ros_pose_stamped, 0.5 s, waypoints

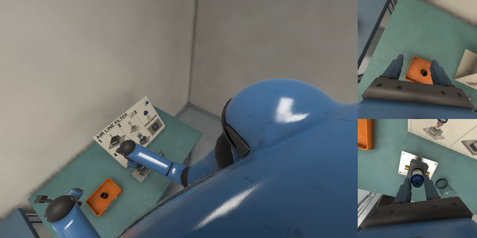R 437 -38 970, 0 0 -100, 68 -73 0, 34. L 461 286 1039, 44 24 -86, 47 -88 0, 69. Base. Camera 86 -48 1763, 46 -39 -80, -65 -76 0
right_pose: {position: {x: 0.4369, y: -0.0381, z: 0.9701}, orientation: {x: 0.931, y: 0.365, z: 0.001, w: 0.001}}
right_gripper: {position: 0.0337}
left_pose: {position: {x: 0.4614, y: 0.2860, z: 1.0393}, orientation: {x: -0.937, y: -0.234, z: -0.253, w: 0.063}}
left_gripper: {position: 0.0688}
base: {forward: 0.0000, left: 0.0000, turn_left: 0.000}

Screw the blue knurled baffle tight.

right_pose: {position: {x: 0.4367, y: -0.0388, z: 0.9704}, orientation: {x: 0.608, y: 0.794, z: 0.001, w: 0.001}}
base: {forward: -0.0001, left: 0.0000, turn_left: 0.000}
